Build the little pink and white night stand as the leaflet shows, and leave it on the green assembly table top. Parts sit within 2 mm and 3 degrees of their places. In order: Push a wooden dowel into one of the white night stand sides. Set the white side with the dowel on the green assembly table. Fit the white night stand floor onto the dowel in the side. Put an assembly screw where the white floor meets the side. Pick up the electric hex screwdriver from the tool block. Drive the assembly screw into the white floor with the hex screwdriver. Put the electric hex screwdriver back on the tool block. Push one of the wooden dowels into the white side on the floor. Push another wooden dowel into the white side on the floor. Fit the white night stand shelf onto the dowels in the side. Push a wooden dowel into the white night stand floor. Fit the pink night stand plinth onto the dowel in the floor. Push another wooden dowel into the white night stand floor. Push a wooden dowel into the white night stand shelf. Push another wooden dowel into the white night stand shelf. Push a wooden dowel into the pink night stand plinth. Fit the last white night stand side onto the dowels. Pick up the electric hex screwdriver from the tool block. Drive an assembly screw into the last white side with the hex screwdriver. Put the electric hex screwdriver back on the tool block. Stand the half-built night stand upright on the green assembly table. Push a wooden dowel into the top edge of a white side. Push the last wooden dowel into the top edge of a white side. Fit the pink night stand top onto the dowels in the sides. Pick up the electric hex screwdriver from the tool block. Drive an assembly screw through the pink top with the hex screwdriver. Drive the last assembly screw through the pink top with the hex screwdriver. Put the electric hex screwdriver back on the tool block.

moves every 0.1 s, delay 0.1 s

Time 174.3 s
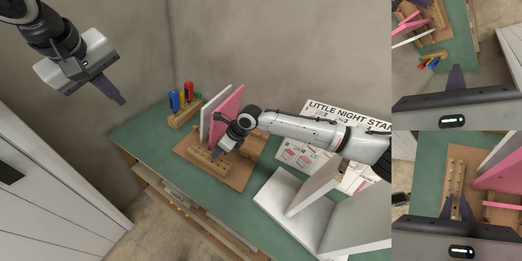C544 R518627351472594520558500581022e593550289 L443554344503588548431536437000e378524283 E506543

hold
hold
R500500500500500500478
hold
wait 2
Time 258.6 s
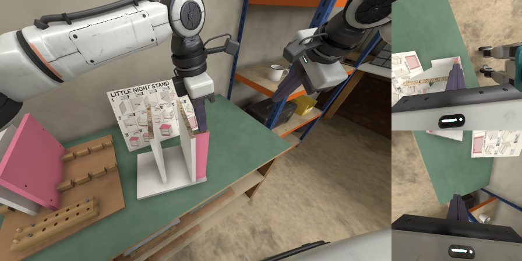C544 R559555352502588548481453586000e619529289 L500567331516599505531500405002e428516287 E485543

L459486496498486500500
L452497497498483501500e460497488
L449502497498482501500e459499486
L449501496498482501500e462500485
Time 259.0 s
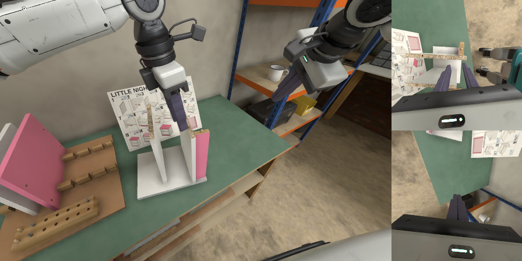C544 R559555352502587548481453586000e619529290 L478564330514599507556498417036e412514282 E485543

L449501496497482501500e464502483
L449502497497482501500e467501482
L449502497498482501500e469501481
L449501496498482501500e471502480
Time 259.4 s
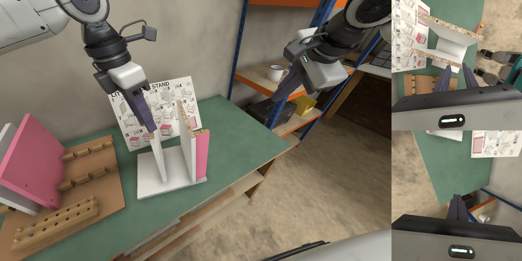C544 R559555352502587548481453586000e619529290 L458564329512599507574496433036e397515274 E485543

L449501496498482501500e473502479
L449501497498482501500e476502480
L449501496498482501500e478502480
L449502496497482501500e480503480
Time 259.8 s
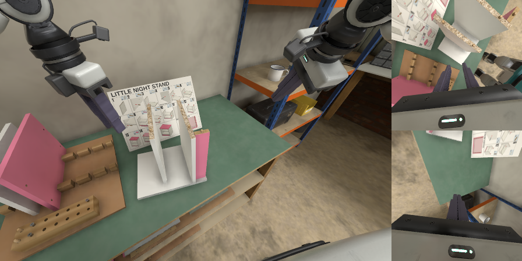C544 R559555352502587548481453586000e619529290 L436565327509599507590495456036e385516264 E485543

L449502496498482501500e482502480
L449501496498483501500
L449501496498482501500
L450501497498482501500
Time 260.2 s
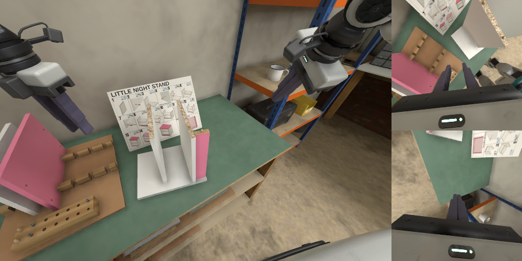C544 R559555352502587548481453586000e619529290 L413565325506600506598495482036e378518256 E485543

L449501496498482502500
L449501496498482502500
L449502496498482501500e493499488
L449503496498482501500e495497491
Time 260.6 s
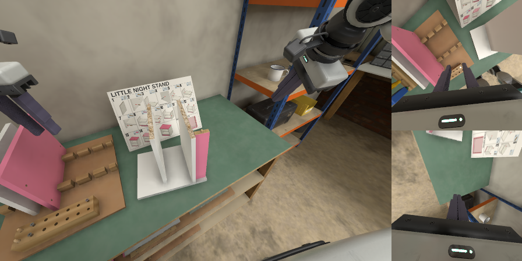C544 R559555352502587548481453586000e619529290 L391566323504600504599496510036e374519250 E485543

L448504497498483501500
L448507497498484501500
L448511497499485502500
L449514497499487502500
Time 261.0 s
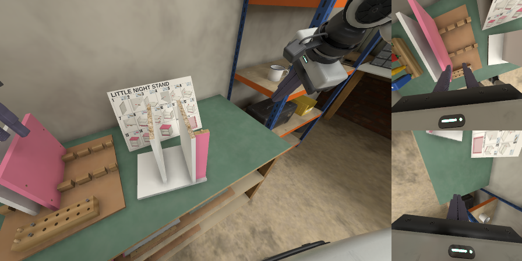C544 R559555352502587548481453586000e619529290 L368569322502600502594498534036e373520248 E485543

L451519498499490501500
L453524499499493501500
L455526500499494501500
L460525500499495501500
